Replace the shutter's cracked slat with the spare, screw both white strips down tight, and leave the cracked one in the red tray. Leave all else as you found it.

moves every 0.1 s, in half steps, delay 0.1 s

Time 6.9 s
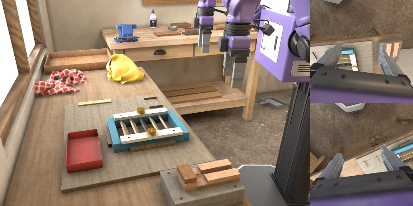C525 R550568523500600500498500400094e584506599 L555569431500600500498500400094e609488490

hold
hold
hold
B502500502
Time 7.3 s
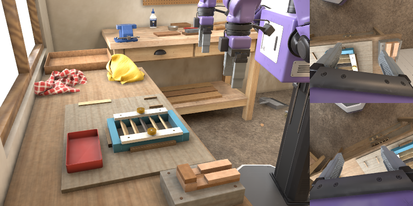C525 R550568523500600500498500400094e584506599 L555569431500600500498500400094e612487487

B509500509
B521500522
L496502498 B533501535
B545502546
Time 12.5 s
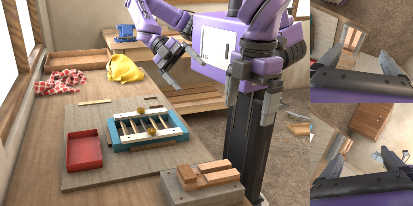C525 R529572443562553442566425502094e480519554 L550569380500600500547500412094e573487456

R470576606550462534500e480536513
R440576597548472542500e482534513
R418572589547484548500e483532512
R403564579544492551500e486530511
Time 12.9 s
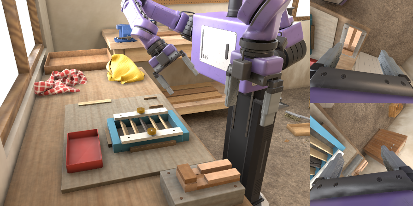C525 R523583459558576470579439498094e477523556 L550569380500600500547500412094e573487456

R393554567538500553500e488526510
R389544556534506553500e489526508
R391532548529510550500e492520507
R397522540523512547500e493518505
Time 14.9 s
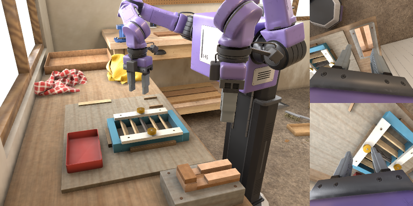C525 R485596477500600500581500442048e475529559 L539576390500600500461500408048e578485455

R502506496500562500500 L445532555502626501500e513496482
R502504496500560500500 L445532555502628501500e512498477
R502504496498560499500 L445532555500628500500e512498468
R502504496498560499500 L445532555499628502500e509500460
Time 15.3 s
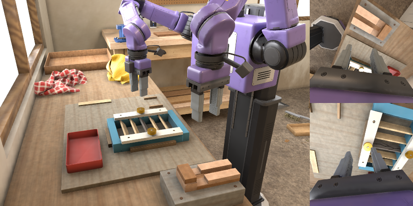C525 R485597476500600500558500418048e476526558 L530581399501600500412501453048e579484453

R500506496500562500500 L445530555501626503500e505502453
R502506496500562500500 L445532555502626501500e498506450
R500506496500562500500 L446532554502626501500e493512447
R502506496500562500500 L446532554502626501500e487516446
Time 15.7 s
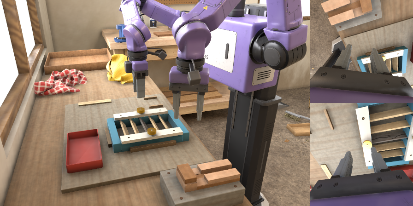C525 R485598475500600500518500402048e478522556 L519587410501600500408501538048e580485443

R503506495500560500500 L444532555502626501500e482520446
R503508495500560500500 L445532555502626501500e479526434
R502512492500560500500 L447534556502628501500e483542404
R503518490500560500500 L445532555501628503500e484562376
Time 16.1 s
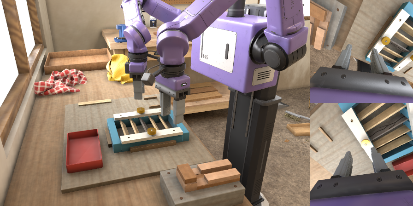C525 R485599474500600500485500401048e480519554 L511593418501600500453500588048e577488435

R504524488500558500500 L444534555501626503500e478586366
R504528487500544500500 L446540554501616503500e467602378
R502532487500530500500 L452548552501602503500e456608404
R503528490 L463552542499570502500e458592436
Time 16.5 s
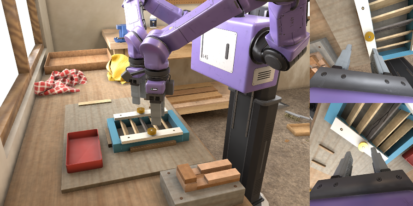C525 R486604472500600500455500411048e482517551 L501599428501600500526500596048e573502414

R501520494 L478550531499538502500e465562467
R503510495 L491534518e479530489
L499516511502504501500
hold
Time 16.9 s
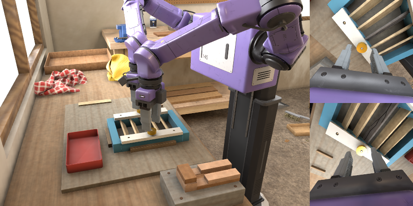C525 R486607471500600500451500413048e482518548 L497607433500600499549500587048e567514406

R502500501
hold
R499502502 L500502500
R499512502 L501514498
R500526500 L501526498
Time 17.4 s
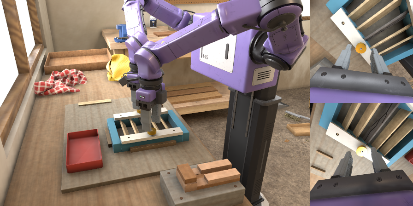C525 R486607471500600500451500413048e482518547 L497607433500600500549500587048e566515405

R500534500 L501534498
R500534500 L501534498
R500522500 L500522500
hold
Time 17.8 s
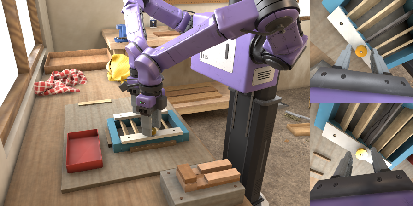C525 R486612471500600500451500413048e481520546 L497612433500600500549500587048e565516405

R500502500
R500500500500500500472 L502500501500500500472
hold
hold
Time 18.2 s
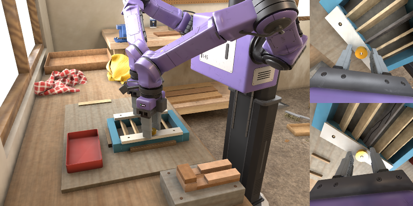C525 R486614471500600500451500413029e481520545 L497614433500600500549500587029e564517405

hold
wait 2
R500500500500452500500e487522509 L500500500500452500500
R500500500500404500500 L500500500500404500500
R500500500500370500500e472550520 L500500500500368500500
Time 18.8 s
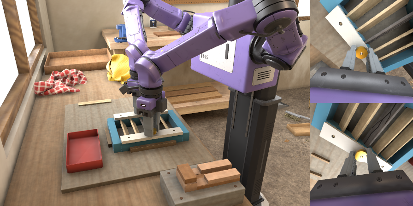C525 R486614471500600500457500410029e481521546 L497614433500600500544500590029e564516406

R500500500500362500500 L500500500500362500500
R500500500500362500500e475554519 L500500500498360499500
R500500500500360500500 L500500500498360499500
R500500500500360500500e480554513 L500500500498360499500
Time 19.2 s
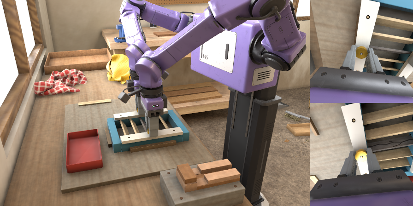C525 R486614471499600500536500407029e476529549 L497613433500600501464499593029e562509414

R500500500500360500500 L500500500498362499500
R500500500500360500500e486550511 L501500498498362499500
R500500500500360500500e488548510 L501500498498362499500
R500500500500360500500e490548506 L501500498498360499500
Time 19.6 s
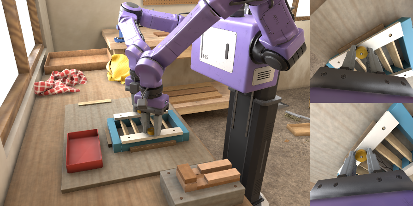C525 R486613471500600500597500477029e472540552 L497613433500600500403500524029e559501429

R500500500500360500500e492546507 L501500498498360499500
R500500500500360500500e494548504 L501500498498360499500
R500500500500360500500 L501500498500362500500
R500500500500362500500e497540501 L501500498500362500500
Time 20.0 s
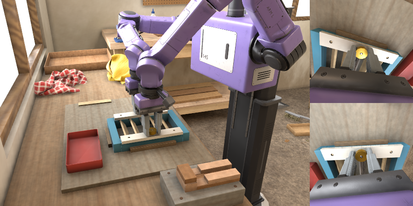C525 R486613471500600500587500549029e471546553 L497613433500600500413500451029e556499438

R500498500500362500500e497542505 L501500498501362498500
R500498500500360500500 L500500500501360498500e490502542
R500500500500360500500 L500500500501360498500e494500517
R502500501500360500500 L500500500500360500500e497500505
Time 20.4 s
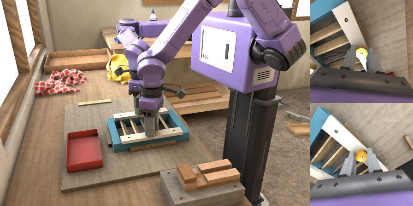C525 R486613471500600500520500598029e471554553 L497613433500600500480500402029e554499449

R502498501500360500500 L500500500500362500500e499500502
R502498501500360500500 L500500500500362500500e500502500
R502498501499368502500 L500500500500368500500e500502496
R500498500499408502500 L500500500500408500500
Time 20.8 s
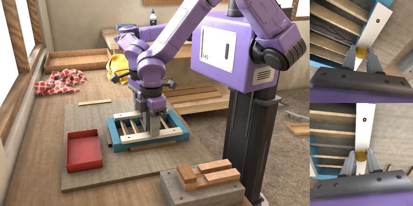C525 R486613471500600500439500579029e471562553 L497613433500600500560500420029e554499450

R500498500500452500500 L501500498500452500500
hold
hold
hold
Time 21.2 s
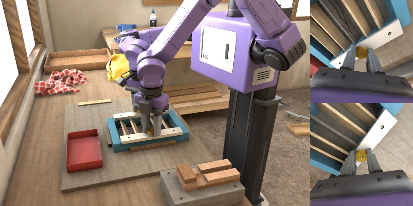C525 R486613471500600500412500548029e472565553 L497613433500600500587500451029e554499450

R500500500500548500510 L500500500500548500510
R500500500500596500508e496474503 L500500500500596500508
R500498500500630500500 L500500500500632500500
R502500501500638500500e496462503 L500500500500640500500
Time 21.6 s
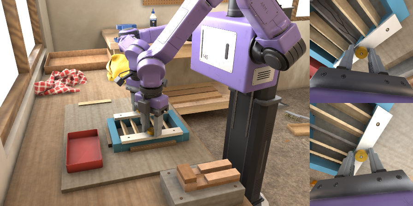C525 R486613471500600500427500568037e471562553 L497613433500600500573500432037e554498447

R500500500500640500500 L500500500500640500500e515510425
R500500500500640500500 L500498500500638500500
R500498500500640500500e500458496 L500500500500638500500
R500498500500640500500 L500500500500638500500
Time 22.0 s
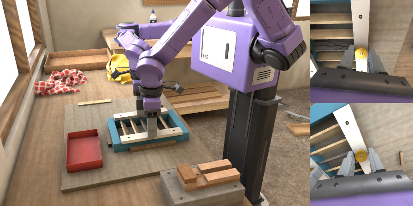C525 R486613471499600500503500600037e471555553 L497613433500600500497500400037e557500434

R502500501501640498500e503460495 L500500500500640500500
R500500500500640500500 L500498500500640500500
R500500500500640500500e504460496 L500500500500640500500
R500498500500640500500 L500500500500638500500
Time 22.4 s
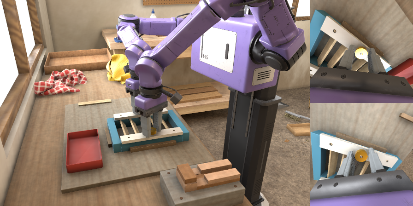C525 R486613471499600500584500555037e471545552 L497613433500600500416500446037e561506419

R502500501498640499500e507460495 L500500500500638500500
R500500500498640499500 L500500500500638500500
R502500501500638500500e510460494 L500500500500638500500
R500498500500638500500 L500500500502640501500
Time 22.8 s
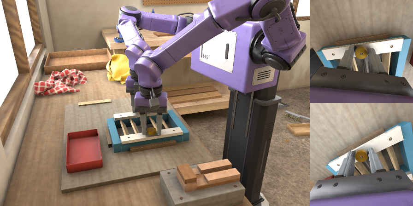C525 R486613471500600500596500472037e473537551 L497613433501600500404501528037e563513409

R500500500500640500500e514456489 L500500500502640501500
R500500500500640500500 L500500500502640501500
R500500500500640500500e518454487 L502500501499638502500e513548462
R500498500500640500500 L502500501499638502500
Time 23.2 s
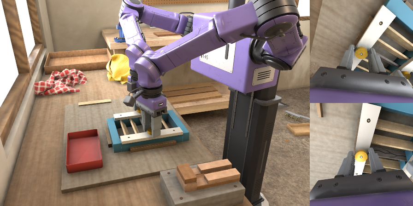C525 R486613471499600500552500414037e475531549 L497613433500600500449500586037e565519403

R500498500498640499500e523454485 L500500500500638500500
R500498500498632499500 L500500500500632500500
R500500500500592500500 L500500500500592500500
R500500500500538500483e507490495 L502500501500538500483
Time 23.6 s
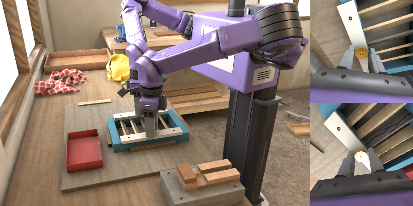C525 R486613471500600500470500405037e480523547 L497613433500600500530500595037e566527398

R500500500500466500500 L499500502500466500500
R499500502500408500500e476538517 L499500502500410500500e496476513
R499500502500374500500 L499500502500374500500
R500500500500362500500e472552520 L500500500500362500500
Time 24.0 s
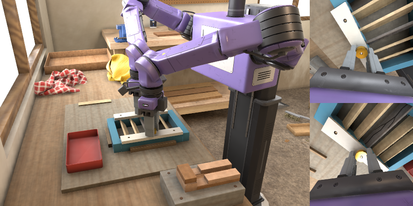C525 R486613471500600500484500401029e478525547 L497613433500600500517500599029e566525399

R500500500500360500500 L500500500500360500500
R500500500501360498500e479554516 L500500500500360500500
R500500500501360498500 L500500500500360500500
R500500500501360498500e483552512 L500500500500360500500e490456542
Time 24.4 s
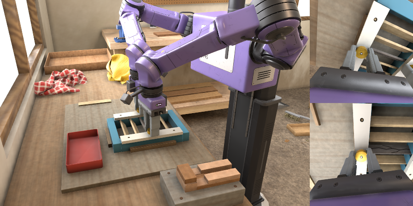C525 R486613471500600500564500423029e474534550 L497613433500600500437500577029e565517405

R501500498500360500500 L500500500500360500500
R501500498500360500500e487550512 L500500500500360500500
R501500498500360500500 L500500500500360500500
R501500498500360500500e491550509 L500500500500360500500
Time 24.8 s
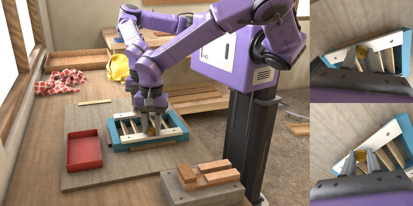C525 R486613471500600500599500487029e472540552 L497613433500600500401500513029e563511411

R501500498500360500500 L500500500498362499500
R501500498500360500500e494550508 L500500500498362499500
R501500498500360500500 L500500500500362500500
R501500498500360500500e496546507 L500500500500360500500
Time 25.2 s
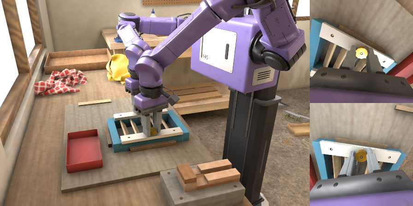C525 R486613471499600500575500567029e471548553 L497613433500600500425500434029e560504423

R503500499501360498500 L500500500500360500500
R503500499501360498500e500548504 L500500500500360500500
R503500499501360498500 L500500500500360500500
R503500499501360498500e503544499 L500500500500362500500
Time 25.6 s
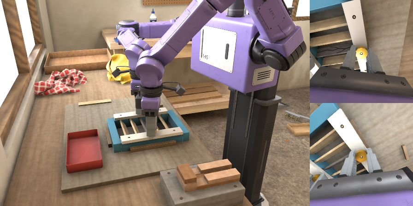C525 R486613471499600500499500600029e471556553 L497613433500600500501500400029e557499435

R502500501500360500500 L500500500500362500500
R502500501500368500500e505542498 L500500500500370500500
R502500501500408500500 L500500500500408500500
R500500500500454500500
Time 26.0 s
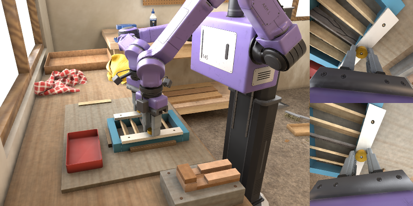C525 R486613471500600500419500558029e472564553 L497613433500600500581500441029e554498449

L500500500500486500500
hold
hold
R500500500500548500510 L500500500500548500510
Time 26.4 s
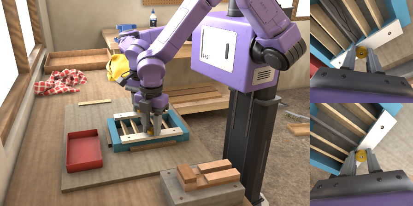C525 R486613471500600500413500549029e472565553 L497613433500600500587500451029e554498449

R500500500500594500508e496472503 L500500500500596500508e512500450
R500498500500630500500 L500500500500630500500
R502498501500638500500e496464503 L500500500500638500500
R500498500500640500500 L500500500500640500500
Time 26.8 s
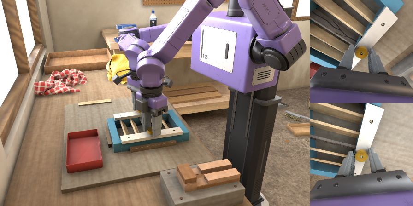C525 R486613471500600500442500582037e471561553 L497613433500600500557500418037e555499443

R500500500500640500500e498462499 L500498500500640500500
R500500500500640500500 L500500500500640500500
R502500501500640500500e501460498 L500500500500638500500
R500498500500640500500 L500500500500638500500
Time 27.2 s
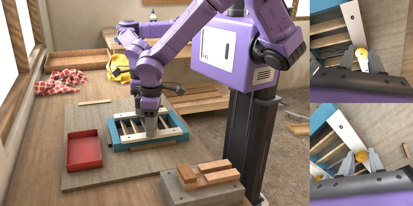C525 R486613471500600500524500597037e471553553 L497613433500600500475500403037e558501431

R500500500500640500500e503462499 L500500500499638502500
R500500500500640500500 L500500500499638502500
R500500500500638500500e505460494 L502500501500640500500e516540432
R500498500500638500500 L500500500500640500500
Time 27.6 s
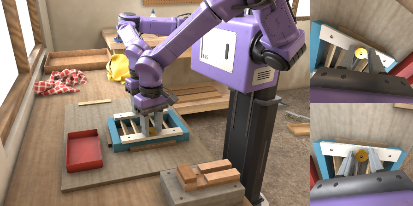C525 R486613471500600500589500545037e471546552 L497613433500600500411500455037e561506419

R501500498498640499500e509458491 L500500500500638500500
R501500498498640499500 L500500500500638500500
R500500500500640500500e512458490 L500500500500638500500
R501498503500640500500 L500500500500640500500
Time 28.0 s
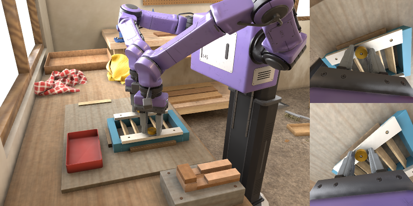C525 R486613471500600500593500462037e473538551 L497613433500600500407500538037e563513408

R502500501500640500500e517456488 L500500500500640500500e513550457
R500500500500640500500 L500500500500640500500
R500500500500638500500e521456486 L500500500500638500500
R500498500500640500500 L500500500500638500500
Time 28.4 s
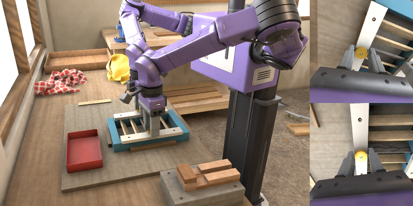C525 R486613471500600500532500405037e476529549 L497613433500600500468500595037e565522401

R500498500500632500500e523456485 L500500500502630501500
R499498502500592500500 L502500501500592500500
R500500500500538500483 L502500501500540500483
R502500501500466500500 L499500502500466500500
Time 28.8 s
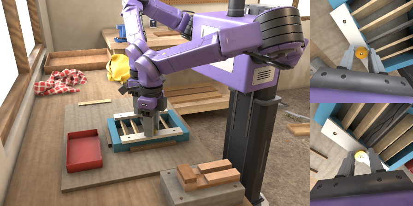C525 R486613471500600500457500410037e480521546 L497613433500600500543500590037e567529397

R500500500498408499500e481534515 L499500502500408500500e496478513
R500500500498374499500e474548521 L499500502500374500500
R500500500498362499500e473552522 L499500502500362500500
R500500500500360500500e476552517 L499500502500360500500
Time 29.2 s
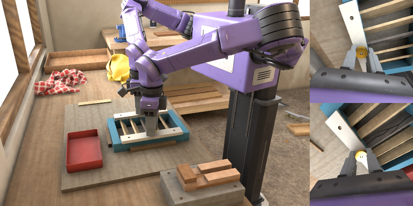C525 R486613471500600500504500400029e477527548 L497613433500600500496500600029e566524400

R500500500500358500500 L499500502500358500500
R500500500500360500500e481552515 L500500500500360500500
R500500500500360500500 L500500500500360500500
R501500498500360500500e486552511 L500500500500360500500
